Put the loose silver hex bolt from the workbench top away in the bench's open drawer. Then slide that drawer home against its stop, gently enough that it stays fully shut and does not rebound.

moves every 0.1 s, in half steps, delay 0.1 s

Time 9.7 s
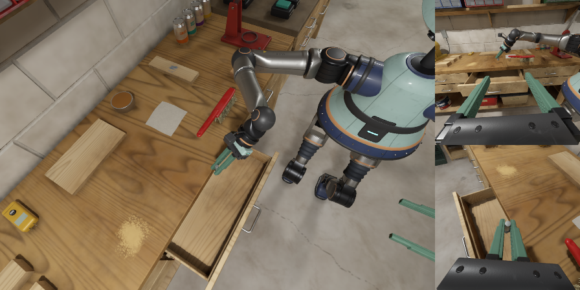C562 R489670314440572465450500586011e515637407 L598640275416516552553496585080e697670276

R499584488
R496590501
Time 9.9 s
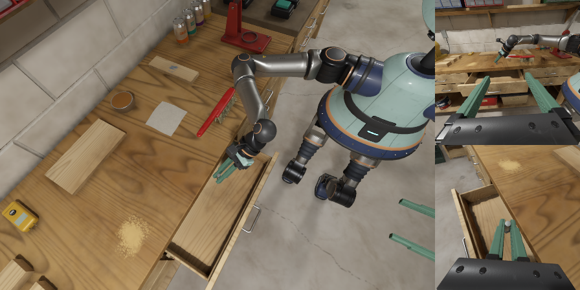C562 R490681310440572465450500587011e514640402 L598640275416516552553496585080e697670276

R495590503
R495592503
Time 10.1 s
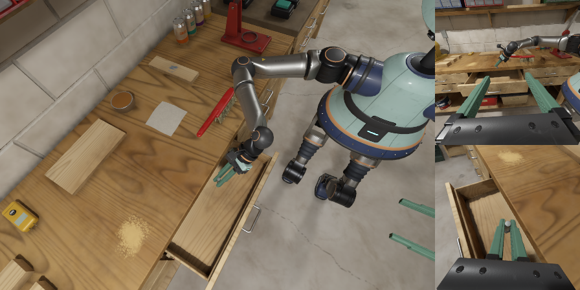C562 R489688311440572465450500587011e515642403 L598640275416516552553496585080e697670276

R495592503
R495588503e502522491
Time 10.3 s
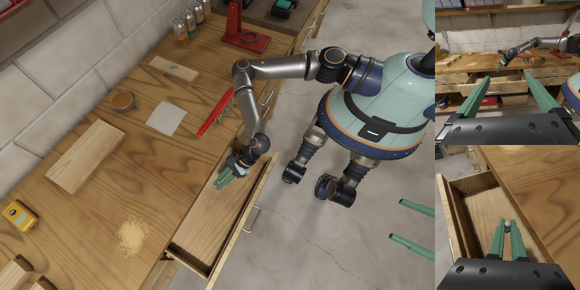C562 R489698311440572465450500587011e515645403 L598640275416516552553496585080e697670276

R495588503e502520489
R495576503
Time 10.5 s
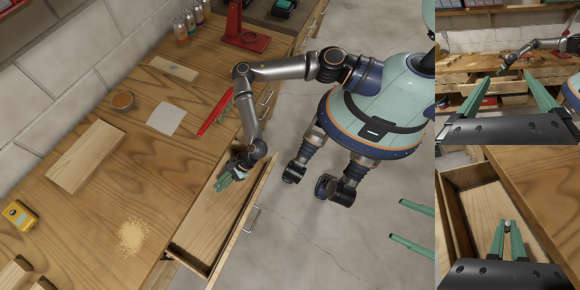C562 R488710311440572465450500587011e515648401 L598640275416516552553496585080e697670276

R497564503
R498546500
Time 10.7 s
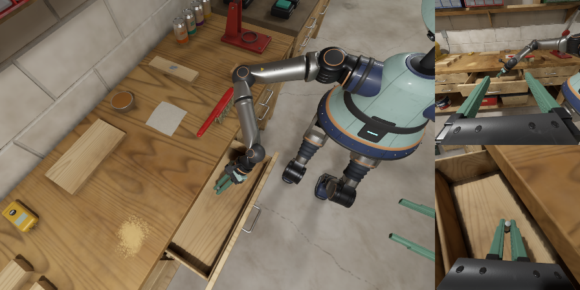C562 R487716312440572465450501587011e515650401 L598640275416516552553496585080e697670276

R498532500
R498524502500500502497
